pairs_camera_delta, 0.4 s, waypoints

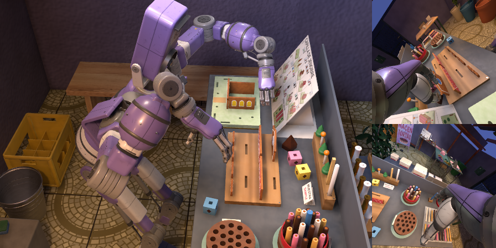R 62 65 1258, 3 75 66, 92 24 -32, 96, tips 15 -12 123, 21 106 124, 4 106 125, -13 107 122. L 325 -99 1857, 19 76 63, 11 -65 75, 24, tips 15 -27 125, 24 -66 126, 6 -66 126, -10 -40 66. Base. Camera 2171, -3 -75 -66

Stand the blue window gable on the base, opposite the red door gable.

R: position x=+0 y=+0 z=+0 | L: position x=+9 y=+21 z=-17 rotation rx=-0.1 ry=+22.2 rz=+15.7 grip=+1 thumb thumb_x=+0 thumb_y=+0 thumb_z=+0 index index_x=+0 index_y=+0 index_z=+0 middle middle_x=+0 middle_y=+0 middle_z=+0 ring ring_x=+0 ring_y=+0 ring_z=+0 | base forward=+0 left=+0 turn_left=+0.0
